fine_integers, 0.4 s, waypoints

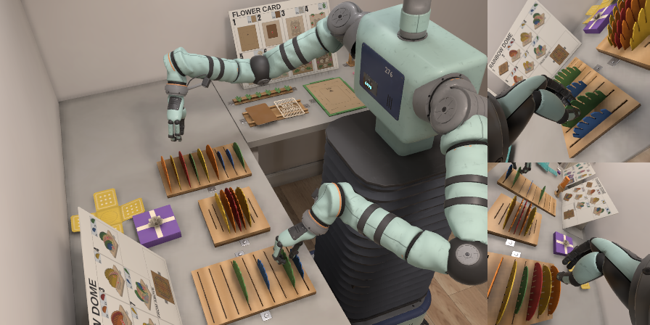R 583 -217 173, 0 -1 -100, 54 84 -1, 16, tips 12 25 105, 17 54 105, 4 54 105. L 430 215 67, 7 0 -100, -100 0 -7, 12, tips 13 -27 104, 18 -51 105, 3 -52 105. Base. Camera 721 828 972, -22 -72 -66, -94 33 -4
58304,-21718,17280,8793,30154,-151,1611,1245,2509,10481,1733,5395,10510,367,5365,10484,43003,21545,6700,-21849,21827,-710,1225,1317,-2679,10431,1779,-5148,10491,323,-5180,10509,0,0,0

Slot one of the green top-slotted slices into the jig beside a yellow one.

58320,-21749,17308,8795,30162,-139,1656,1243,2480,10484,1735,5382,10506,371,5307,10482,43099,21552,6629,-21928,21889,-537,31,1222,-3314,10438,1780,-4577,10503,323,-4423,10521,93,-32,-4
